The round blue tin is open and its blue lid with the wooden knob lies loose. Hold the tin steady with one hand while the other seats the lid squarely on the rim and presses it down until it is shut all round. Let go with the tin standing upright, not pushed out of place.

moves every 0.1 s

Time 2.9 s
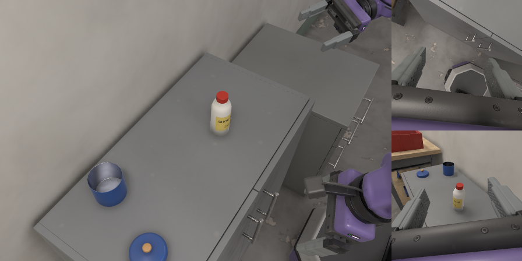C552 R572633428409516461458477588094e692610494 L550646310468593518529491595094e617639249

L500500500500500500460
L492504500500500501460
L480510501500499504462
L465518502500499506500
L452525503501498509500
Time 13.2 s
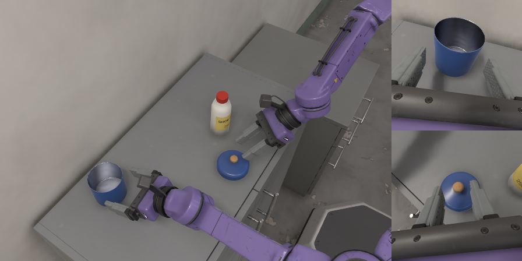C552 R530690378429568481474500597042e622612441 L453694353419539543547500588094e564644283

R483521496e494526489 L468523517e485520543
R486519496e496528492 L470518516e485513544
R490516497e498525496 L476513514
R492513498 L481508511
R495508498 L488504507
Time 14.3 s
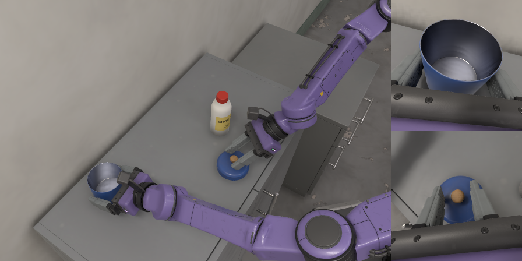C552 R525698376429568481474500597042e620623436 L442701359419539543547500588094e557648302

R500500500500500500460
R500500500500500500472
L500500500500500500500
R501493501500499500500 L505496501500501500500
R503480503500498500500 L513488504500503500500
R507465509500496500500 L527482507500507500500
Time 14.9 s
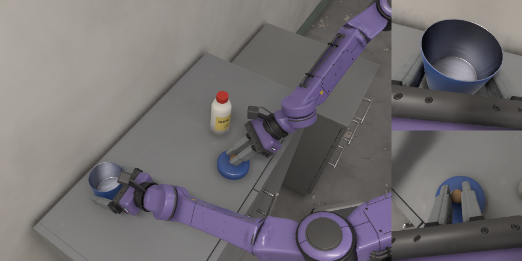C552 R525697377430568480474500596019e620622437 L443700360419539544548500588087e557648300

R514453517500494500500 L545480512500513500500
R521449526500493500500 L560482516500517500500
R526450533500492500500 L570487519500520500500
R527458536500492500500 L574492520500521500500
R525467534500493500500 L576496520500522500500
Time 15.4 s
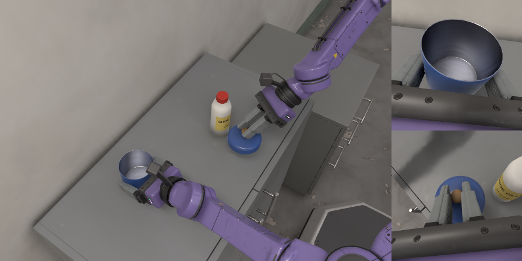C552 R532678387431568474465500594019e627606452 L465693365430539560565500576087e563642282

R520478526500495500500 L576498520500522500500
R512487515 L577500520501522500500
L577503519501522500500
L577505519501522500500e511484483
L574508518500522500500e508485488
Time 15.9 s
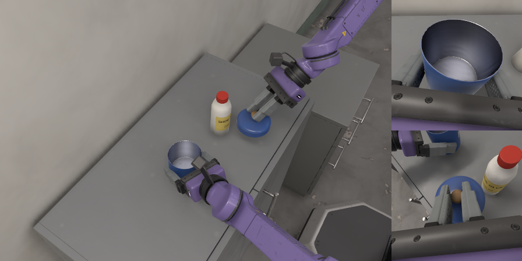C552 R538672393433568471461500592019e633601459 L495694373451539578585500553087e570637272

L569511517500520500500e505488492
L558515514500516500500
L543518510500511499500
L526517505
hold
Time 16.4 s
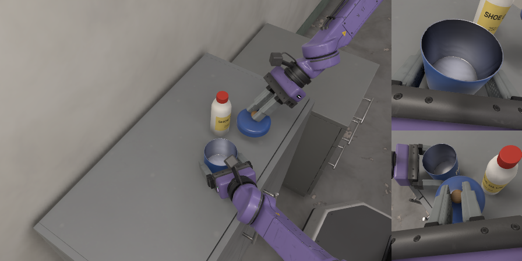C552 R537672393433568471461500592019e633601459 L516699378468539586594500535087e572635269

L505505501
hold
hold
hold
R493500493
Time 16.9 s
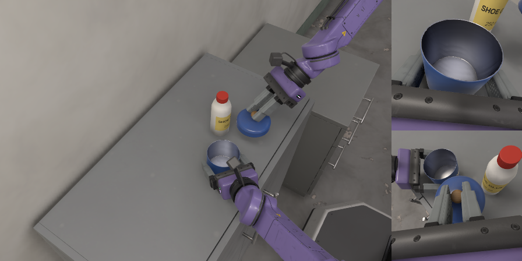C552 R537672393433568471461500592019e633601459 L518701379468539586594500534087e572635270

R485500485
R476500476
R470499471
R467499469
R466500468
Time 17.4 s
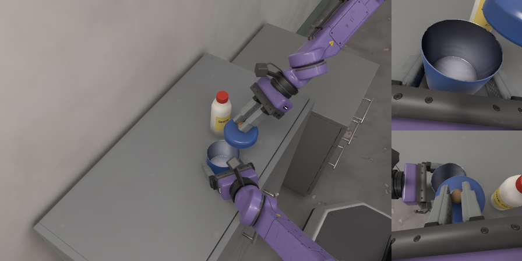C552 R527673383433569471461500592019e627605450 L518701378468539586594500534087e572635270

R469502470
R473504474
R480507481
R487511487
R493513494
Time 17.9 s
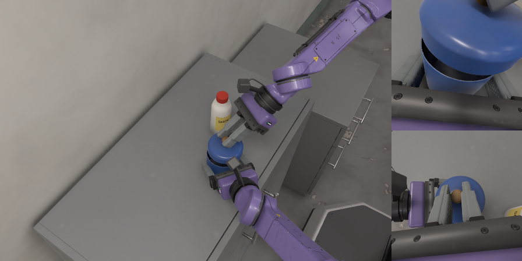C552 R518675374433568471461500592019e621613437 L518701378468539586594500534087e572635270

R497513498
R499513500
R500513500
R501515500
R501516500
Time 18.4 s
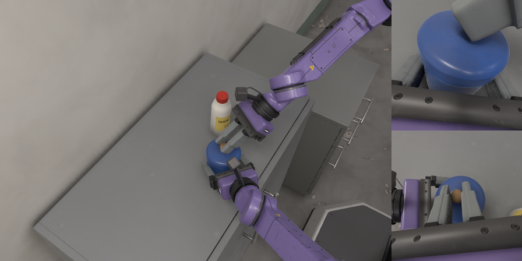C552 R517681374433568471461500592019e620617435 L518701378468539586594500534087e572635270

R501516500e499506496
R501515500e499504495
R501515501e499506497
Re499506497
R500510501
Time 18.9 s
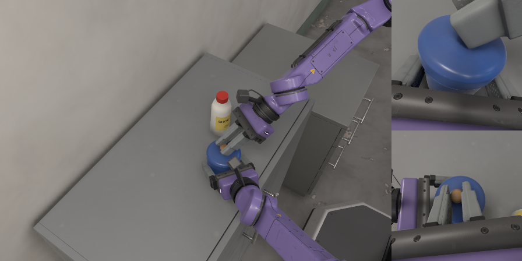C552 R517682374431566471461500592020e620618435 L518701378468540586594500535087e572635270

R500506501
hold
hold
hold
R500506501501500498539
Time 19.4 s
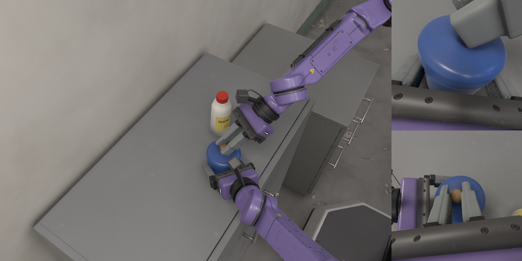C552 R517682374432567471461500592020e620618435 L518701378468540586594500535087e572636270

hold
hold
hold
R502500500
R505490502
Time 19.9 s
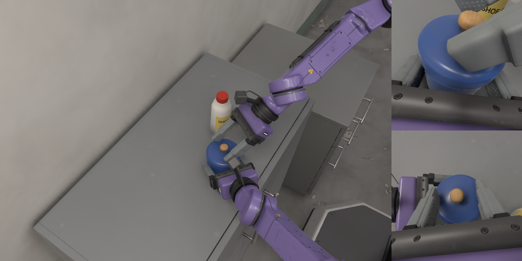C552 R517683374433568471461500592059e620618434 L518701379468539586594500534087e572635270

R510477504
R518462508
R527453511
R534450514
R537451516
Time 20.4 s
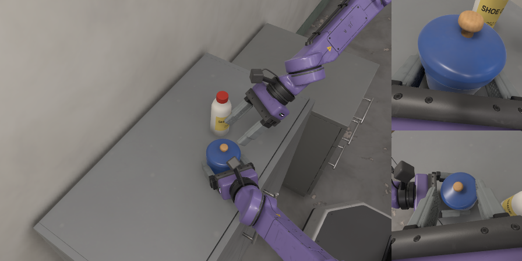C552 R526668378433568472461500592058e624606442 L518701379469539586594500534087e572635270

R536456515
R531463513
R521476508
hold
hold
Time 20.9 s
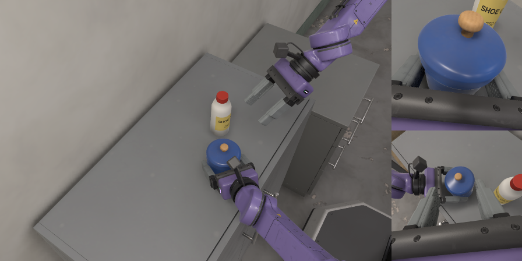C552 R536656382433568471461500592058e632594451 L518701379468539586594500534087e572635270

R501499500
hold
hold
L492492498500498500500
L481484496500495500500
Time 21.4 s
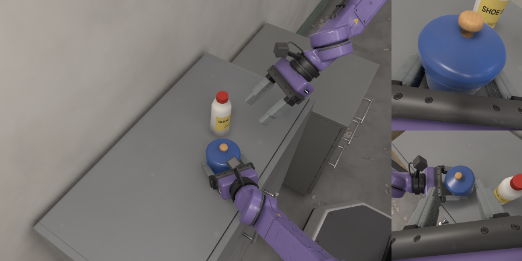C552 R536656382433569471461500592058e632594452 L517700378468539586594500535087e572635270

L462480491500490501500
L447482487500485501500
L434486484500481500500
L428490482501479500500
L425493481500479500500
